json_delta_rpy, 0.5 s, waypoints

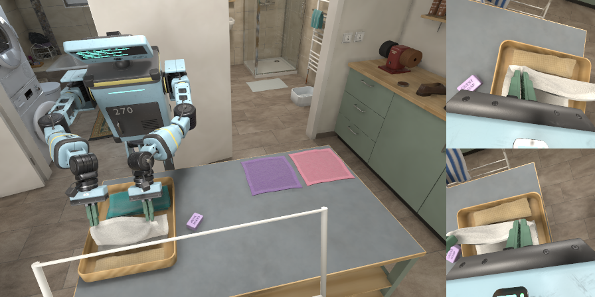R 729 -94 181, 51 0 -86, 1 -100 1, 3. L 726 93 157, 51 0 -86, -1 -100 0, 5. Base. Camera 1370 285 910, -79 11 -60, 17 98 -4

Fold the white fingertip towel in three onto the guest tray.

{"right": {"position": {"x": 11.2, "y": 0.7, "z": -27.6}, "rotation": {"roll": 0.0, "pitch": 2.2, "yaw": -0.4}, "grip": 0.00}, "left": {"position": {"x": 11.8, "y": 1.3, "z": -27.4}, "rotation": {"roll": 0.0, "pitch": 2.4, "yaw": 0.1}, "grip": 0.06}, "base": {"forward": 0.0, "left": -0.1, "turn_left": 0.0}}
